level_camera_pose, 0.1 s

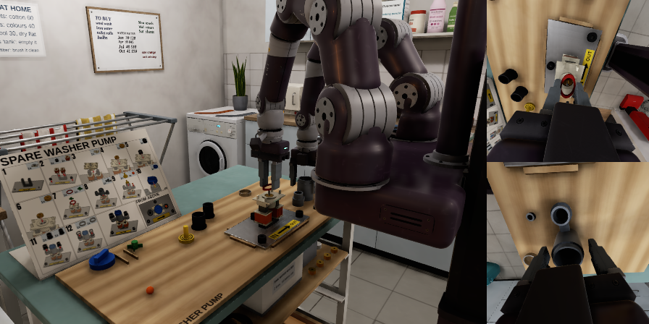R 206 418 1115, 0 100 0, -86 0 51, 78. L 70 338 911, 0 100 0, 78 0 -63, 29. Base. Camera 482, 0 29 96, 100 1 0
R552605529500600500414500551078 L517585478500600500578500437029 B500500500

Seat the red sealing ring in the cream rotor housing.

L517585478500600500578500437026
